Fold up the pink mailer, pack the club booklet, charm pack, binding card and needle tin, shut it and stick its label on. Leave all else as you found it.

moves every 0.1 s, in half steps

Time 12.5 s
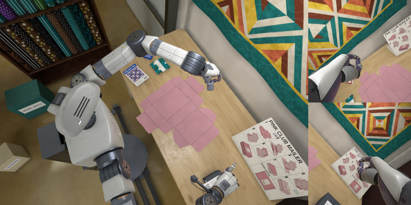C566 R587734257546587518565453560000t533578595i529610621m505541564r490538559l478538555e495668181 L558677356500600500410500456000t533422594i529390621m506459564r490462559l478463555e479659399

R504594539482506495500e535614504
R492602542477504501500
R478606549475500508500
R462610554473494515500
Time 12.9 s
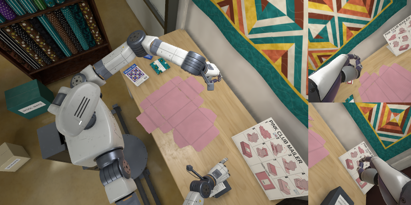C566 R585755265544590504567464565000t533578595i529610621m505541564r490538559l478538555e501691183 L558677356500600500410500456000t533422594i529390621m506459564r490462559l478463555e479659399

R448608560471486520500e518612532
R431606568469478522500e515612541
R418600574470472526500e509606543
R407590579473464527500e507600550
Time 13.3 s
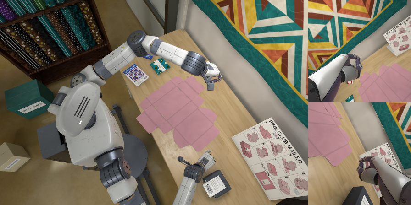C566 R570775278529595491560489579000t533578595i529610621m505541564r490538559l478538555e504712190 L558677356500600500410500456000t533422594i529390621m506459564r490462559l478463555e479659399

R400578581475458529500e502596554
R392564584480450529500e499590557
R390550583484446528500e495584558
R389538581489442526500e493576559
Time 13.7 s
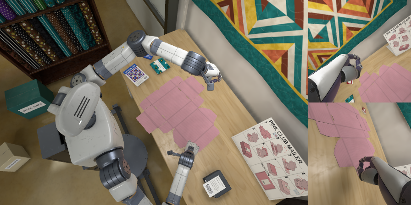C566 R549787294515598486530509595000t533578595i529610621m505541564r490538559l478538555e504730201 L558677356500600500410500456000t533422594i529390621m506459564r490462559l478463555e479659399

R392526576494442523500e491568557
R397516572498442521500e490560555
R403506566503444518500e488554554
R412498559505448515500e489548552
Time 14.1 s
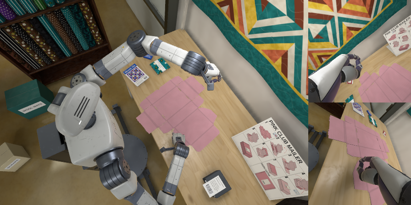C566 R529790308507599490491511599000t533578595i529610621m505541564r490538559l478538555e502742212 L558677356500600500410500456000t533422594i529390621m506459564r490462559l478463555e479659399

R420494552508452512500e487540546
R430492545508456512500e490534543
R442490537509462510500e490528536
R453490529509470508500e491522530
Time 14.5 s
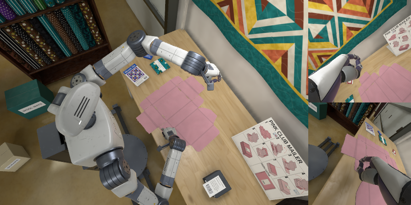C566 R516789316503600496465505594000t533578595i529610621m505541564r490538559l478538555e499749220 L558677356500600500410500456000t533422594i529390621m506459564r490462559l478463555e479659399

R463490522508476506500e492516521
R473492515506484505500e495512516
R485496507503490501500
R495498504
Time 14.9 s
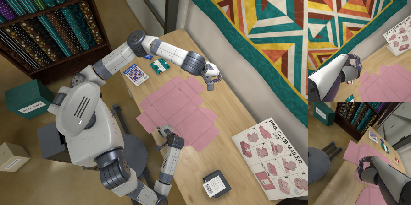C566 R511787319500600500454500589000t533578595i529610621m505541564r490538559l478538555e498752224 L558677356500600500410500456000t533422594i529390621m506459564r490462559l478463555e479659399

hold
hold
L499506503
L493540523501502497500
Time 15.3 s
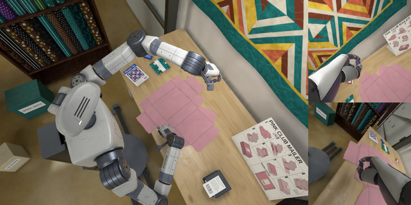C566 R510787319500600500453500588000t533578595i529610621m505541564r490538559l478538555e498752224 L558678356500600500410500456000t533422594i529390621m506459564r490462559l478463555e479659399

L488578548503504495500
L484602564502504493500
L483606568502506493500
L482604564502506493500e452560569
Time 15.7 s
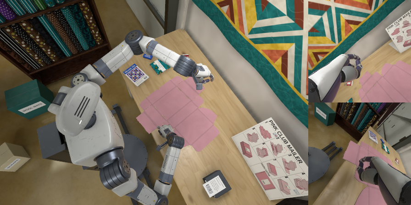C566 R511787320500600500453500588000t533578595i529610621m505541564r490538559l478538555e498752224 L556694367504600502409505459000t533422594i529390621m506459564r490462559l478463555e474671412

L481604560502506493500
L481606560502504493500
L482604562502504493500
L482606564502504493500
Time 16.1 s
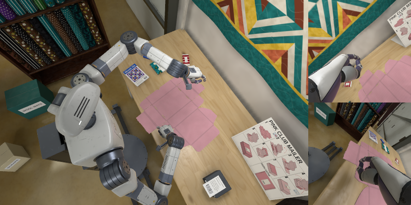C566 R511787319500600500453500588000t533578595i529610621m505541564r490538559l478538555e498752224 L552717380510599503408510462000t533422594i529390621m506459564r490462559l478463555e464683423

L484604564502506493500e442556541
L484606562502506493500e440548537
L484606562502506493500e442550530
L482606562502504493500e443552526
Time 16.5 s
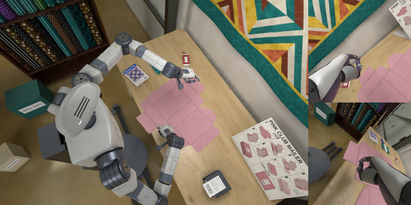C566 R510787319500600500453500588000t533578595i529610621m505541564r490538559l478538555e498752224 L549738392514599504407515466000t533422594i529390621m506459564r490462559l478463555e452693431

L484602564502504493500e444550522
L482606564504504492500e448548516
L484606564504506492500e450544514
L482604564502506493500e454544508
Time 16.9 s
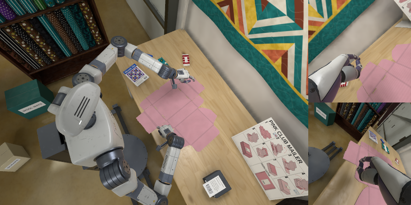C566 R510787319500600500453500588000t533578595i529610621m505541564r490538559l478538555e498752224 L546758405519598506407520470000t533422594i529390621m506459564r490462559l478463555e442702434

L483602566502506493500e454542506
L482600569502504493500e459540502
L481598573501504491500e463536501
L477590582501504491500e463532501
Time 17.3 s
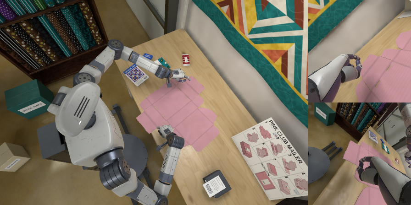C566 R511787319500600500453500588000t533578595i529610621m505541564r490538559l478538555e498752224 L542778419524597506407524473000t533422594i529390621m506459564r490462559l478463555e434710435

L477582589504506492500e466526500
L475572596504504492500e473520500
L475562596502504493500e477520499
L483538566
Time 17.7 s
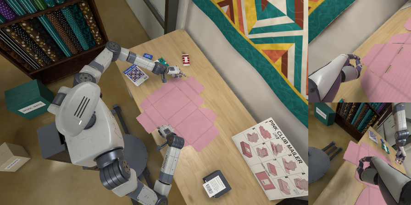C566 R510787319500600500453500588000t533578595i529610621m505541564r490538559l478538555e498752224 L538791437528596507407529477000t533422594i529390621m506459564r490462559l478463555e429714435

hold
hold
hold
L500500500
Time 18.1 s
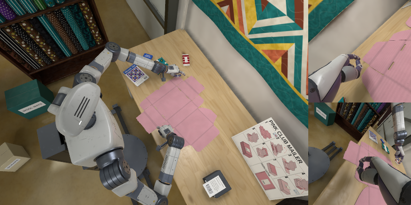C566 R511787319500600500453500588000t533578595i529610621m505541564r490538559l478538555e498752224 L538792438528596507407529477000t533422594i529390621m506459564r490462559l478463555e428715435

R500514500 L500516500
R501540502 L501540502
R503562501 L502560499
R503568501 L504566499
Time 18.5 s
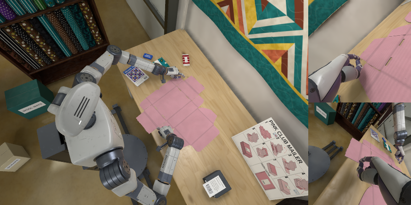C566 R511795320500600500453500588000t533578595i529610621m505541564r490538559l478538555e497753224 L538800438528596507407529477000t533422594i529390621m506459564r490462559l478463555e429720433

R502554499 L502556499
R500536500 L500538500
R500522500 L500522500
R500516500 L501516502
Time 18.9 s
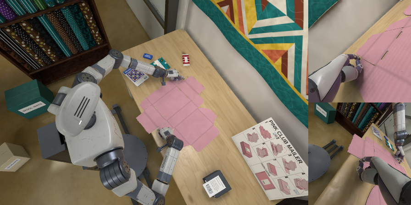C566 R511802320500600500453500588000t533578595i529610621m505541564r490538559l478538555e495754225 L538807438528596507407529477000t533422594i529390621m506459564r490462559l478463555e431726429

R500512500 L500512500
L500510500
R500510500498500501500
hold
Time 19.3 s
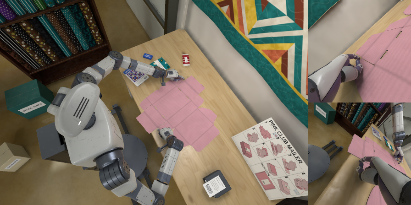C566 R511802320499600502453498588000t533578595i529611621m505541564r490538559l478538555e495754224 L538807438529595507408530477000t533422594i529389621m506459564r490462559l478463555e431727428

L500506500501500502500
Ri499499501 Li499503501
hold
Li500503502
L501506502i500504502e499506496
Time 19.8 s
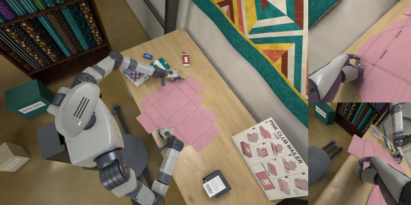C566 R511802320499600502453498588000t533578595i529610621m505541564r490538559l478538555e494754224 L538807438529595507408530477000t533422594i528388621m506459564r490462559l478463555e430728428

Le493518492
Ri500499500 Le490526487
Le488528483
Le488530481
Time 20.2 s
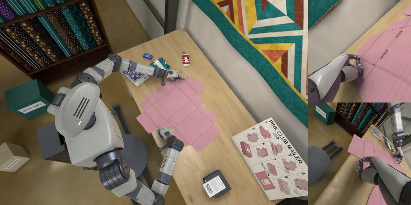C566 R511802320499600502453498588000t533578595i529611621m505541564r490538559l478538555e494754224 L538807438530595507408531477000t533422594i529389621m506459564r490462559l478463555e428732426

Le489532478
Ri499498501 Li500504501e488534476
Le489536472
Le492538469
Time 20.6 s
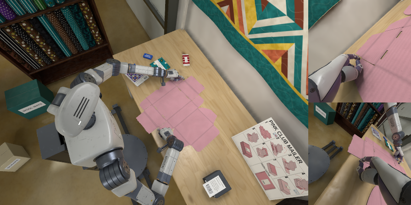C566 R511802320499600502453498588000t533578595i529611621m505541564r490538559l478538555e494754224 L538807438530595507408531477000t533422594i529389621m506459564r490462559l478463555e426739421

Le493540464
Li499504502e496542459
Ri499498501 Le498544454
L500506500i499505502e501544449
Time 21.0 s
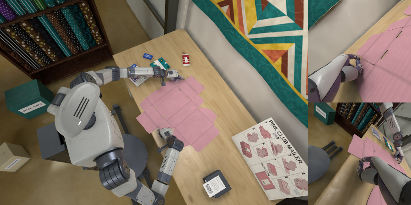C566 R511802320499600502453498588000t533578595i529610621m505541564r490538559l478538555e494754224 L538807438530595507408531477000t533422594i529389621m506459564r490462559l478463555e424746414

Ri500497501 Le506544444
Le512542438
Le517540434
Le523536432
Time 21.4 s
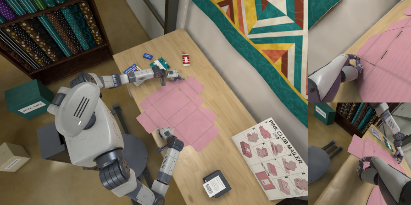C566 R511802320499600502453498588000t533578595i529610621m505541564r490538559l478538555e494754224 L538807438530595507408531477000t533422594i529390621m506459564r490462559l478463555e426754403

Le527532433
Ri499497501 L498508501
Le513510475
hold
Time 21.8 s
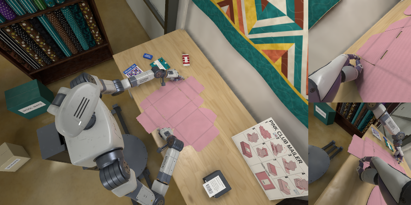C566 R511802320499600502453498588000t533578595i529610621m505541564r490538559l478538555e494754224 L538807438530595507408531477000t533422594i529390621m506459564r490462559l478463555e429759394

hold
hold
R502506506 L498506494
R502504512 L496504487
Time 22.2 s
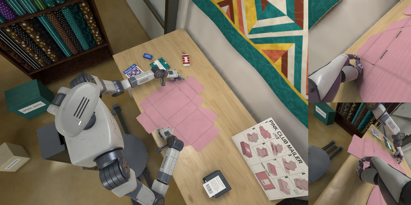C566 R511802320499600502453498588000t533578595i529609621m505541564r490538559l478538555e495754225 L538807438530595507408530477000t533422594i528389621m506459564r490462559l478463555e429759393

R501504516 L497504482
R502504514 L494502481
R506504498 L483502486499504504500i501506502
R511504482 L469500493500510506500
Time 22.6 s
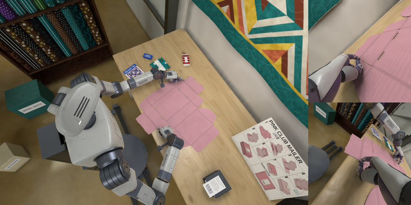C566 R511802321499600501453499588000t533578595i530610621m505541564r490538559l478538555e495755227 L536807435529596507407529477000t533422594i528390621m506459564r490462559l478463555e427761391

R521504460i498499501 L447500498499516509500
R527504446497506499500 L427498495497520509500
R529502439497512499500i497498501 L418498492497522511500i502506502
R529502439497518499500e480480450 L415498489498524513500
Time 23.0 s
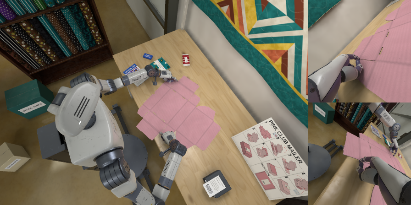C566 R516802312499600501457499590000t533578595i530610622m505541564r490538559l478538555e495751219 L522806435524597503404524488000t533422594i527390621m506459564r490462559l478463555e415760396

R528504441497522499500e478482450 L416498486500526513500i503506502
R526504444497524499500 L416498484500528513500
R528504449497524499500 L416500480498528513500
R529504451497522499500i497498500 L417498476498530513500i504505502
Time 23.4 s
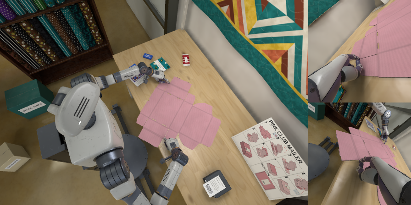C566 R520802302499600501468499595000t533578595i529609622m505541564r490538559l478538555e491748210 L508805433518598501402518502000t533422594i528391622m506459564r490462559l478463555e401757402

R530504455497520499500i497499500 L418498473500530515500
R529504459497520499500 L420498471500530515500
R528504462497520499500i497499501 L420500466500532515500
R527504466497518499500 L422500464500534515500
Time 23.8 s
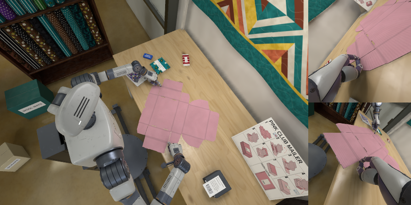C566 R526802293499600501482499598000t533578595i527608622m505541564r490538559l478538555e489744204 L490803427510599499403510522000t533422594i528392623m506459564r490462559l478463555e389751406

R526504469497516499500i498500500 L422500459502534514500e449472512
R525506471497514499500i499501500 L426500456503534516500i504503500
R522506476497512499500i500502499 L427500454502530514500
R521504479497512499500 L428502449502524512500
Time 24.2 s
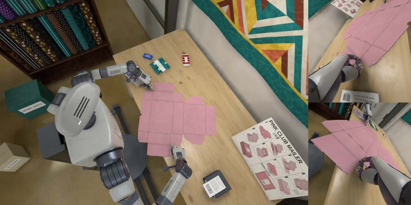C566 R530802289500600502490498599000t533578595i527608622m505541564r490538559l478538555e488741200 L478802421503600500408503538000t533422594i528394623m506459564r490462559l478463555e379746408

R520504483496510499500i500502499 L428504445500516508500i505500499
R517504486496508499500i501502500 L430506442
R517504488497506499500 L432506442501508504500
R516504491498506501500i501502500 L433506439
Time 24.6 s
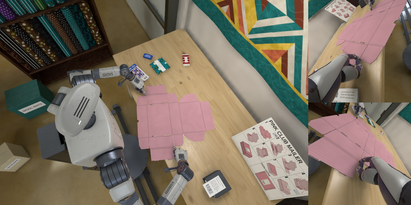C566 R533802286500600501495499600000t533578595i528609622m505541564r490538559l478538555e488740199 L463802410501600500410501544000t533422594i529395622m506459564r490462559l478463555e366740405

R517504493498506501500i501502499 L433506439501508502500i503499500e439476467
R515504495i501503499 L434506435499508504500i503498500
R513504496 L436506434499510504500
R512504498497502499500i501502499 L439508433501512504500i503497500
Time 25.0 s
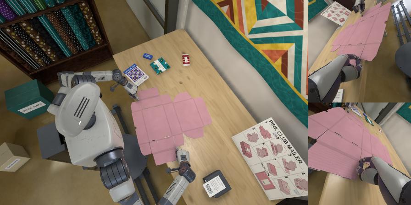C566 R537802285500600501498499600000t533578595i528609622m505541564r490538559l478538555e488740199 L450802399501600500412501548000t533422594i529395623m506459564r490462559l478463555e354735398

R511504501 L439510433501516502500i503496499
R509504503 L441512432501520504500i503494498
R506506505i501504498 L452512441499520504500i504494498
R506504505 L470504457501516502500
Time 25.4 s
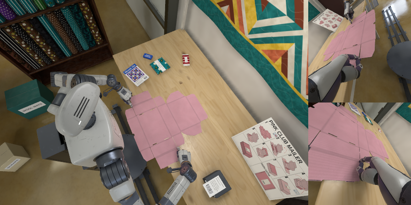C566 R538802285501600501499499600000t533578595i529609622m505541564r490538559l478538555e489740200 L441803389501600500417501556000t533422594i530394623m506459564r490462559l478463555e346729394

R509500501 L480496477501510502500i502493497e488486495
R512496498 L484488490i501491496e488484495
R512484498498500501500 L490476501i500493497e490482501
R508470498i501502499 L492466502e489476505
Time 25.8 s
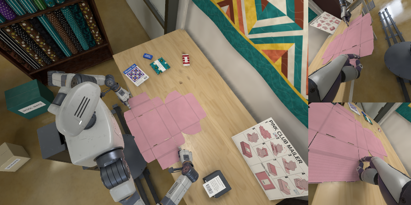C566 R540801285500600501499499600000t533578595i529612620m505541564r490538559l478538555e490740200 L437802386500600501419500559000t533422594i532386620m506459564r490462559l478463555e344726393

R504450499i501500500 L496448501i498501501e488474508
R502438499i500498501 L497438499i497504502e488470508
R502454499 L499454498e491480505
Ri499498501 Li499503501e497490503
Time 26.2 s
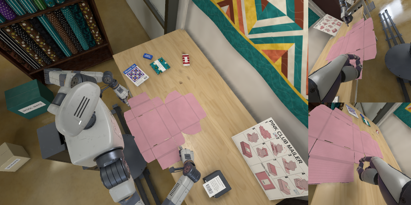C566 R541791284501600500499500600000t533578595i529611621m505541564r490538559l478538555e492736198 L437791387500600501420500559000t533422594i529389621m506459564r490462559l478463555e342720394

L500498500
hold
hold
R456504499507498502500 L543500489497508503500
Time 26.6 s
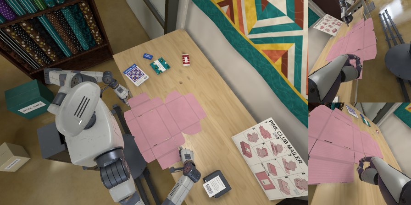C566 R541791284500600500499500600000t533578595i529610621m505541564r490538559l478538555e492736198 L437791386500600500420500560000t533422594i529390622m506459564r490462559l478463555e342720394

R411508498515494502500e442488462 L585500476494514506500e583564564
R384512496520492502500e424482450 L613500471494518506500e614586571
R386512496521492502500 L611500467494518506500e622590550
R383512494521492502500 L611500467494518506500e632590532
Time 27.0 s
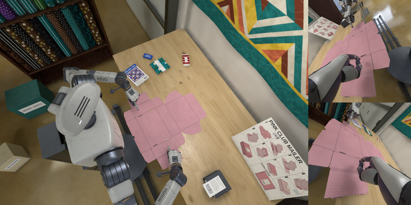C566 R522793284499599511494489599000t533578595i529610621m505541564r490538559l478538555e480733190 L455791381495600497426499568000t533422594i529390622m506459564r490462559l478463555e360734406

R382512497521492502500 L613500465492518509500e639586515
R384512498521492502500 L613500465492518507500e644576504
R384514498521494502500 L613500467492518507500e643564495
R383518501522496504500 L613500467494518506500e645552488
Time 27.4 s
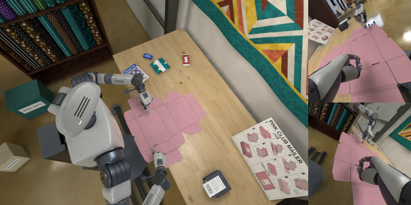C566 R496795284497596527489473596000t533578595i529610621m505541564r490538559l478538555e466728184 L479792374488599492437499577000t533422594i529390622m506459564r490462559l478463555e388750408

R382522505526498502500 L613498465494518506500e645538482
R386532510530504501500 L613500465494518506500e642526477
R387540514532510503500 L611500466494518506500
R389548522534514502500 L611502466494518506500
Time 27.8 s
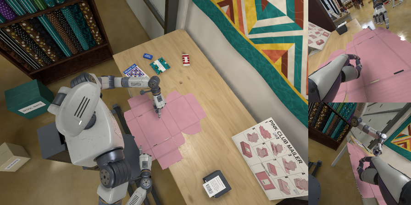C566 R477800287497590543492457590000t533578595i529610621m505541564r490538559l478538555e444728186 L498792368483598490445499584000t533422594i529390622m506459564r490462559l478463555e416755404

R395554526536514501500 L609504466494518506500
R413564529534514500500 L595516470494516506500
R434574531527512500500 L574530475495512504500
R468580531517508501500 L543544484
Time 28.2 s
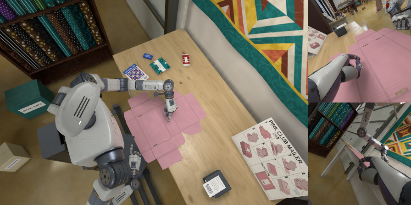C566 R458814294502577563502437577000t533578595i529610621m505541564r490538559l478538555e418736202 L517796361477596488456501590000t533422594i529390622m506459564r490462559l478463555e439753397

R498574528 L519550494500502500500
R528548529 L504552501
R541520529 L501548502
R534492521 L500532500
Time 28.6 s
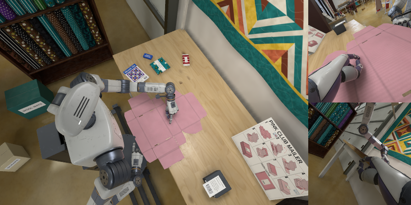C566 R463822299503576565503435576000t533578595i529610621m505541564r490538559l478538555e420745211 L519803361478597487456502590000t533422594i531386620m506459564r490462559l478463555e442754394

R520472511 Li499503501
R508444504500502500500e496474468 L495520497i498504502
R507420502503504501500 Li497505502
R513404507504506501500 Li496506503
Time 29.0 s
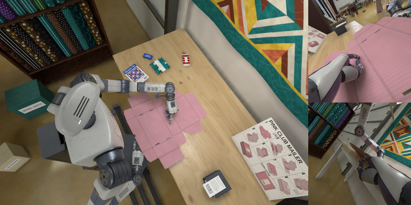C566 R465810300503576565504435576000t533578595i529610621m505541564r490538559l478538555e421741206 L519804361479596484456505589000t533422594i531385619m506459564r490462559l478463555e441754394

R520404511504508501500 Li496507503
R526406517506508498500 Li496508503
R531410520506508498500e509478474 Li496509503
R546420526506508498500e524494478 Li495509504
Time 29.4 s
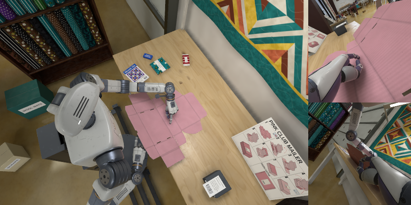C566 R470792304507574567508432573000t533578595i529610621m505541564r490538559l478538555e420736201 L519804361479596484456505590000t533422594i530386619m506459564r490462559l478463555e441754394

R558432530506508500500
R571448539506508500500 Li495510504
R576460543506508500500 L496518499i495511504
R584472547504508499500l501500499
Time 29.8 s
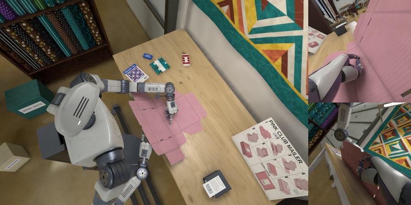C566 R481783310511571570511430570000t533578595i529610621m505541564r490538559l478538555e428740200 L519804361479596484456505590000t533422594i530386620m506459564r490462559l478463555e441754394

R586480549504508499500 Li495513504
R589490550506508498500e575552527
R581498546506508500500e565546532 Li496514504
R556500531e543530524
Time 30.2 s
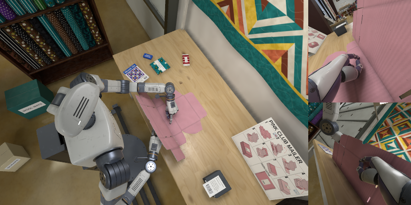C566 R499780320516568572515426566000t533578595i530609622m505541564r490538559l479538554e441750205 L519803360479596484456505590000t533422594i529387620m506459564r490462559l478463555e441754394

R520504511e510510512
R474520485500498500500e459492502 Li496514505
R437540465500496500500i498502499e419478502
R415552455500494500500l499500500e401468506
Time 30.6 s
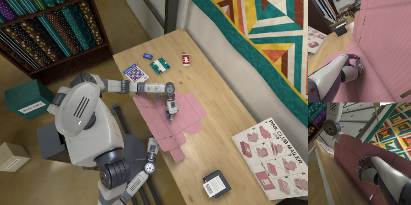C566 R492785317515567572513426566000t533578595i529610621m505541564r490538559l479538554e436750207 L519803360479596484456505590000t533422594i529387620m506459564r490462559l478463555e441754394

R412556452500494500500e409464505 Li495516505
R419560454498492501500l500500501 Li495517505
R425568454496490501500
R433574458492488502500 Li495517505
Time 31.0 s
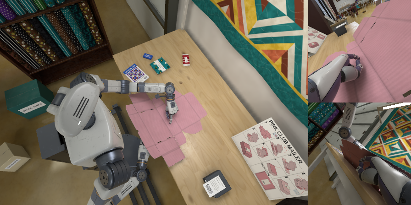C566 R476797308511568572510427567000t533578595i528610621m505541564r490538559l478537555e421743208 L519803360479596484456505590000t533422594i529388620m506459564r490462559l478463555e441754394

R435578459490486503500 L494514502i495518505
R437580459489486504500 L490480501509500503500
R437578459488488502500e495494497 L478446496511500501500i496518505
R436576457488490502500e494492495 L453436483515498489500
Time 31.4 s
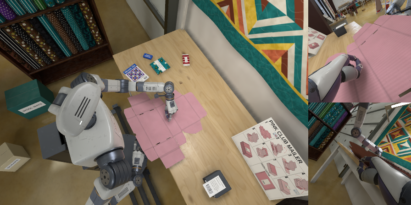C566 R464812300505573568505432573000t533578595i528610621m505541564r490538559l478538555e418742209 L517797360479597487456502590000t533422594i525405625m506459564r490462559l478463555e439755395

R436570455487492500500 L425446467518496478500i502493499
R459544469492494500500 L402470455518494471500i503490498
R481518487 L404486454516496472500i503490497
R499504498 L426514464511498482500i502492497
